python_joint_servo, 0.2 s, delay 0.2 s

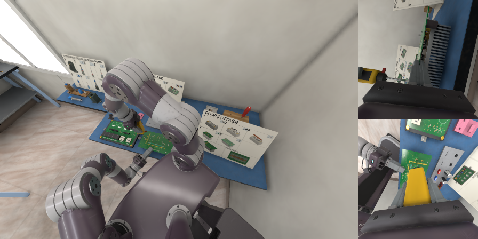R joints -12 13 33 98 -11 48 150, 382 -155 239, -15 -17 -97, 76 -65 0, 46. L joints -22 72 54 66 -63 -95 80, 302 -126 72, 8 -100 1, 1 -1 -100, 2. Torso joints 770. Base. Head -49 57. Camera -14 -52 852, 36 -41 -84, -75 -66 0
right.servo_j([-0.202, 0.232, 0.569, 1.702, -0.190, 0.837, 2.622])
right.gripper.move(0.046)
left.servo_j([-0.390, 1.249, 0.935, 1.153, -1.108, -1.665, 1.391])
left.gripper.move(0.002)
torso.move(0.770)
base.move(0.000, 0.000, 0.000)
head.move(-0.851, 1.000)

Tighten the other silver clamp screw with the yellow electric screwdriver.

right.servo_j([-0.199, 0.239, 0.580, 1.705, -0.192, 0.815, 2.625])
right.gripper.move(0.036)
left.servo_j([-0.389, 1.247, 0.935, 1.153, -1.111, -1.664, 1.388])
left.gripper.move(0.000)
torso.move(0.769)
